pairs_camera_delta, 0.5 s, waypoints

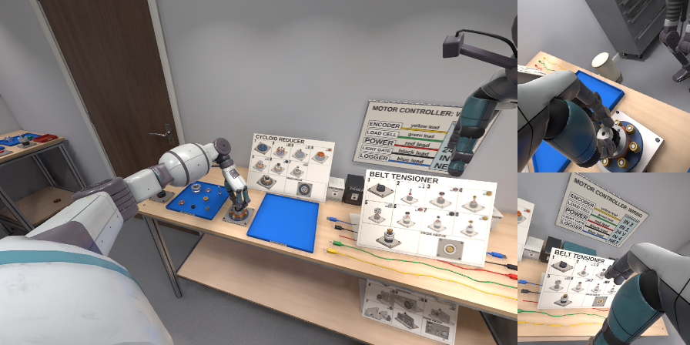R 401 -38 407, 0 85 53, 66 -40 64, 119, tips 21 -13 152, 30 130 154, 6 130 155. L -93 137 902, 5 86 52, -72 -33 61, 16, tips 22 -39 153, 34 -76 155, 9 -76 155. Camera 665, 0 -85 -53

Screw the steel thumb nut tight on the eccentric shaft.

R: position x=+0 y=+0 z=+0 rotation rx=+0.0 ry=-0.1 rz=+0.0 | L: position x=+0 y=+0 z=+0 rotation rx=-0.2 ry=+17.9 rz=+12.7 grip=-15 thumb thumb_x=+2 thumb_y=-11 thumb_z=-3 index index_x=-1 index_y=+7 index_z=-2 middle middle_x=+0 middle_y=+6 middle_z=-2
